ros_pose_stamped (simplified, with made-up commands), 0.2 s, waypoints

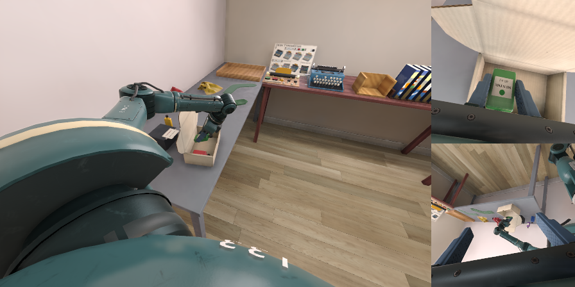R 285 -226 424, 30 67 -68, -92 0 -40, 110. L 421 507 134, -32 45 -83, 82 58 0, 41. Base. Head 46 42. Camera 88 60 587, 52 53 -67, 72 -70 0
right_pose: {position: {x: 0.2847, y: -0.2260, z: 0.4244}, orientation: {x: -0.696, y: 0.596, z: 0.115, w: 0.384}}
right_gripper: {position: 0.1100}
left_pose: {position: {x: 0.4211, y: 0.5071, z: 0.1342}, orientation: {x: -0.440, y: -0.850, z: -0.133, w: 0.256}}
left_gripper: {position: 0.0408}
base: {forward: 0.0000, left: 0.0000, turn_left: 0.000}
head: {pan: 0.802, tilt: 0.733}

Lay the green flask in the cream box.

right_pose: {position: {x: 0.2845, y: -0.2262, z: 0.4245}, orientation: {x: -0.696, y: 0.596, z: 0.115, w: 0.384}}
left_pose: {position: {x: 0.4203, y: 0.5078, z: 0.1322}, orientation: {x: -0.441, y: -0.850, z: -0.135, w: 0.254}}
left_gripper: {position: 0.0360}
base: {forward: 0.0000, left: -0.0002, turn_left: 0.000}
